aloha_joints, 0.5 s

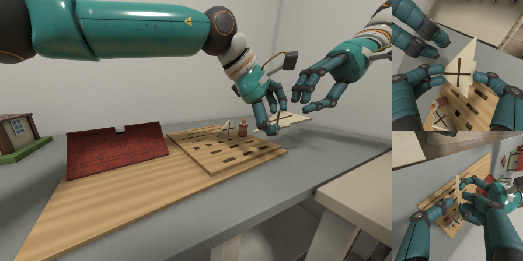R joints 68 106 -49 105 147 -66 -84, 441 -303 158, 1 69 -72, -2 72 69, 16, tips 0 -17 145, 12 16 147, -12 16 147. L joints 106 21 -68 85 -96 50 -146, 460 -259 115, 0 -70 -71, -64 55 -54, 47, tips 0 35 131, 12 -29 131, -12 -30 131. Torso joints 380. Base. Head -9 18. Camera 187 -15 187, 94 -15 -31, -16 -99 0
[1.857, 0.363, -1.194, 1.478, -1.682, 0.873, -2.555, 0.38, 0.000, 0.035, 0.131, 0.012, -0.029, 0.131, -0.012, -0.030, 0.131, 1.184, 1.854, -0.852, 1.838, 2.559, -1.151, -1.467, 0.13, 0.000, -0.017, 0.145, 0.012, 0.016, 0.147, -0.012, 0.016, 0.147, 0.380, 0.000, 0.000, 0.000, -0.158, 0.314]

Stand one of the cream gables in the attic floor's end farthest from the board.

[1.857, 0.363, -1.194, 1.478, -1.681, 0.873, -2.555, 0.26, 0.000, 0.030, 0.129, 0.012, -0.026, 0.131, -0.012, -0.026, 0.130, 1.177, 1.842, -0.854, 1.854, 2.550, -1.129, -1.462, 0.13, 0.000, -0.018, 0.145, 0.012, 0.016, 0.147, -0.012, 0.016, 0.147, 0.380, 0.000, 0.000, 0.000, -0.160, 0.314]
